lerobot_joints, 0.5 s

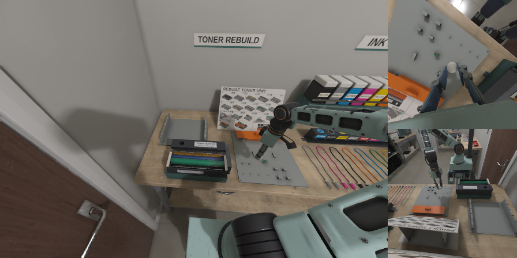R joints 80 51 74 117 -58 61 -25, 418 -176 986, 1 0 -100, -75 66 -1, 29. Torso joints 421. Base. Camera 1 141 1560, 71 6 -70, 8 -100 0
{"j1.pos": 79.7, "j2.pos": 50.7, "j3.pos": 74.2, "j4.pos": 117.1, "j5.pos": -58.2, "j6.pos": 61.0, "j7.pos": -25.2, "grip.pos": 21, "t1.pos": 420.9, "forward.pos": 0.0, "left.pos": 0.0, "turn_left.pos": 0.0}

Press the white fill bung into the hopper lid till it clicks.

{"j1.pos": 71.3, "j2.pos": 42.2, "j3.pos": 79.0, "j4.pos": 119.5, "j5.pos": -48.7, "j6.pos": 61.3, "j7.pos": -4.6, "grip.pos": 1, "t1.pos": 420.5, "forward.pos": -0.1, "left.pos": 0.0, "turn_left.pos": 0.0}
